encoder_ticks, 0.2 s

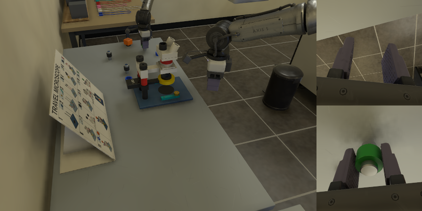R joints 48 61 -97 105 53 -56 57, 355 -344 47, 1 0 -100, 0 -100 0, 35. L joints 75 91 -108 134 66 -67 21, 280 410 233, 0 0 -100, -45 -89 0, 44. Torso joints 463. Base. Camera 645 1016 694, -21 -74 -64, -96 27 -1
2593,2743,947,3245,2656,1416,2698,35,2907,3082,818,3571,2802,1289,2285,44,463,0,0,2048

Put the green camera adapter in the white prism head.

2614,2739,964,3311,2656,1350,2741,29,2907,3084,818,3570,2802,1288,2283,44,463,0,0,2048
